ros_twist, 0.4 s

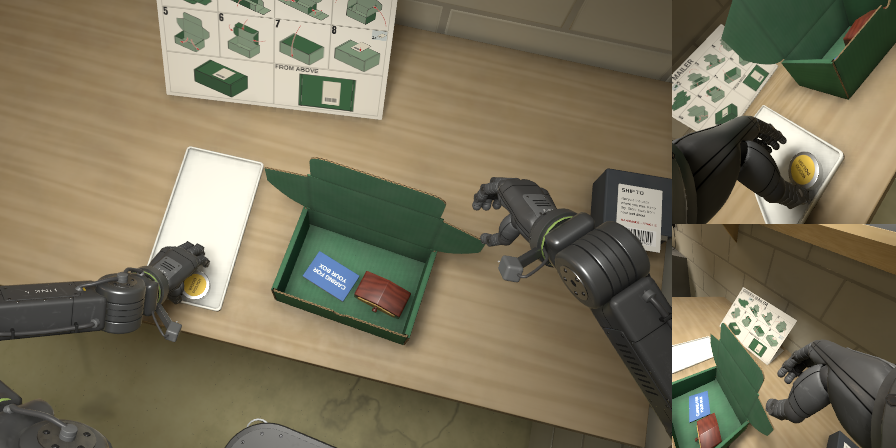R 531 -107 1201, -10 32 -94, 89 46 6, 30, tips 13 18 104, 17 61 105, 3 61 105, -11 61 102, -23 63 92. L 370 297 880, 0 0 -100, -99 16 0, 62, tips 13 -4 105, 18 -79 106, 3 -79 105, -10 -80 102, -23 -79 90. Base. Camera 194 -38 2043, 30 12 -95, 37 -93 0

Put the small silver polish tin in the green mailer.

right_twist: {linear: {x: 0.000, y: 0.000, z: 0.000}, angular: {x: 0.00, y: 0.00, z: 0.00}}
right_gripper: {position: 0.030}
right_thumb: {thumb_x: 0.000, thumb_y: 0.000, thumb_z: 0.000}
right_index: {index_x: 0.000, index_y: 0.000, index_z: 0.000}
right_middle: {middle_x: 0.000, middle_y: 0.000, middle_z: 0.000}
right_ring: {ring_x: 0.000, ring_y: 0.000, ring_z: 0.000}
right_little: {little_x: 0.000, little_y: 0.000, little_z: 0.000}
left_twist: {linear: {x: 0.001, y: 0.000, z: -0.015}, angular: {x: 0.00, y: 0.00, z: -0.66}}
left_gripper: {position: 0.066}
left_thumb: {thumb_x: 0.000, thumb_y: 0.008, thumb_z: -0.002}
left_index: {index_x: 0.000, index_y: -0.001, index_z: -0.003}
left_middle: {middle_x: 0.000, middle_y: 0.000, middle_z: 0.000}
left_ring: {ring_x: 0.000, ring_y: 0.000, ring_z: 0.000}
left_little: {little_x: 0.000, little_y: 0.000, little_z: 0.000}
cmd_vel: {linear: {x: 0.000, y: 0.000}, angular: {z: 0.000}}
